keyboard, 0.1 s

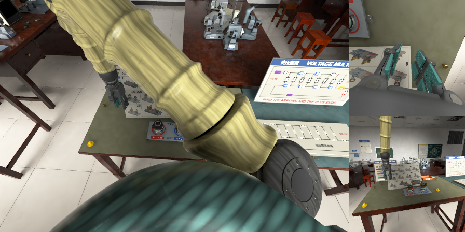R -311 698 600, 1 100 -1, -95 2 30, 37. Base. Head -38 54. Camera 833, 0 81 59, 100 0 0

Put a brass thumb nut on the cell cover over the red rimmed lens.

> a20 f3 w12 q1
